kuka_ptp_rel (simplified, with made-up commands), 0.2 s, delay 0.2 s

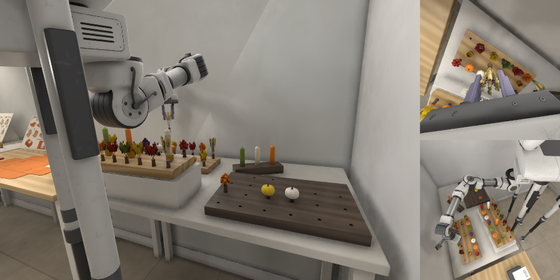R joints -13 108 -97 70 -70 90 12, 652 460 249, -1 0 -100, 93 -36 -1, 34. Torso joints 675. Base. Camera 49 -531 382, 65 72 -23, 73 -68 -5

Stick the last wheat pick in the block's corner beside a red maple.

PTP_REL {A1 -7.36, A2 -3.11, A3 -1.87, A4 -8.79, A5 -1.64, A6 -0.33, A7 -1.49}
GRIP(29.5)
